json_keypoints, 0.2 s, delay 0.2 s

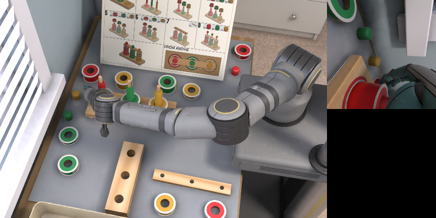R 579 23 832, -22 -60 -77, 94 -34 0, 69, tips 12 -2 105, 20 81 106, 5 80 106. Base. Camera 296 720 1848, 8 -56 -83, -99 -16 2
{"arm": {"points": [604.7, 95.3, 924.3, 536.6, 38.0, 832.3, 620.8, 7.9, 832.1], "thumb": [11.7, -1.6, 104.7], "index": [20.1, 80.8, 105.9], "middle": [5.4, 80.0, 105.7]}, "base": [0.0, 0.0, 0.000]}

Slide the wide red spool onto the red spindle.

{"arm": {"points": [605.3, 95.3, 1020.3, 533.5, 39.2, 928.3, 625.0, 6.5, 928.1], "thumb": [12.7, -5.6, 104.6], "index": [20.1, 84.6, 105.8], "middle": [5.4, 84.7, 105.5]}, "base": [0.1, 0.0, 0.000]}
